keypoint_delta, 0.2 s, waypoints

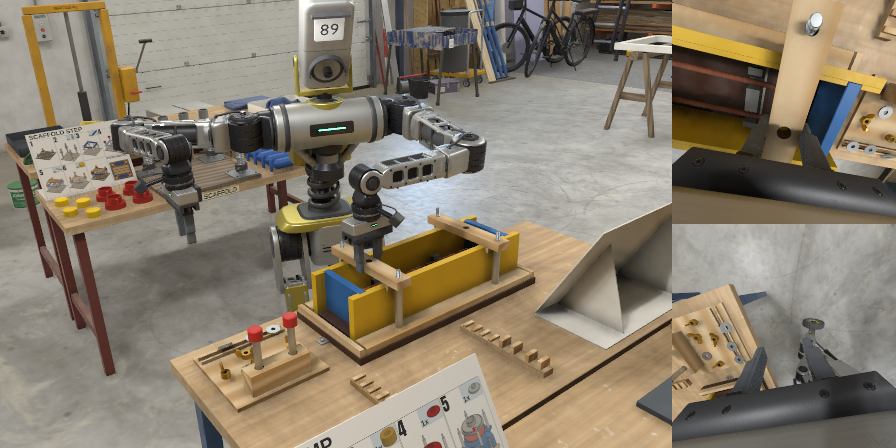R -381 575 1343, 1 100 0, -52 1 86, 50. L 45 650 1294, 0 100 0, -82 0 -57, 39. Base. Camera 1604, -2 39 92, 100 5 0

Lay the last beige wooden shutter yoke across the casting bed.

R500500500 L500507501508501505492501493 B500500500
